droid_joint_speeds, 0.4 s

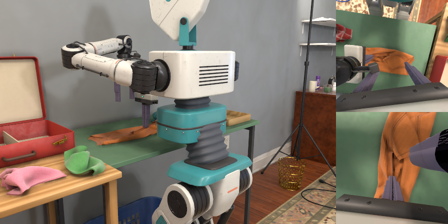R joints 92 24 -98 104 -91 81 -13, 418 -54 44, 1 3 -100, 100 4 2, 2. L joints 102 25 -81 101 -76 102 -85, 409 73 202, -1 1 -100, -29 96 2, 93. Torso joints 310. Base. Camera -755 853 421, 73 -66 -20, -67 -74 0

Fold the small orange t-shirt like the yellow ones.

[0.00, 0.00, 0.00, 0.00, 0.00, 0.00, 0.00, 1.00, 0.00, 0.00, 0.00, -0.03, 0.00, 0.00, -0.01, 0.30, 0.000, 0.000, 0.000, 0.000]
